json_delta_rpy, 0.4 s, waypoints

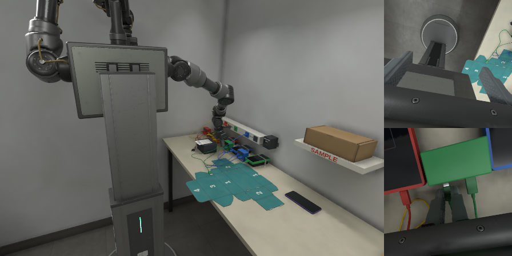R 300 -738 43, -1 -31 -95, -100 2 0, 11. L 260 -58 639, 0 0 -100, 0 -100 0, 110. Base. Camera -855 106 653, 85 -42 -32, -44 -90 3

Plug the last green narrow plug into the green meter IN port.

{"right": {"position": {"x": -1.3, "y": -13.2, "z": -1.1}, "rotation": {"roll": 0.1, "pitch": 0.2, "yaw": 0.2}, "grip": 0.00}, "left": {"position": {"x": -0.2, "y": 0.0, "z": 0.0}}, "base": {"forward": -0.1, "left": 0.0, "turn_left": 0.1}}
